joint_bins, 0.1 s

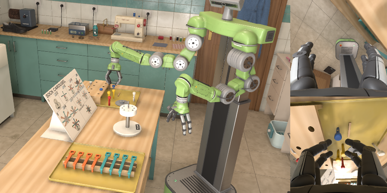R joints 48 23 51 30 64 -134 -135, 483 -556 960, 15 19 -97, -76 64 0, 34, tips 18 -25 147, 18 25 146, -18 25 147, -18 -25 147. L joints -4 -32 92 57 70 -159 164, 443 173 988, 0 0 -100, 0 -100 0, 126, tips 18 74 147, 18 -74 147, -18 -74 147, -18 74 147. Torso joints 744. Base. Camera 1369 1246 1809, -49 -76 -43, -85 52 7

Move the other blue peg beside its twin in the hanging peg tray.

128 128 125 130 126 131 125 69 128 128 128 128 128 128 128 128 128 128 128 128 128 128 128 128 128 128 128 255 128 128 128 128 128 128 128 128 128 128 128 128 128 128 128 128
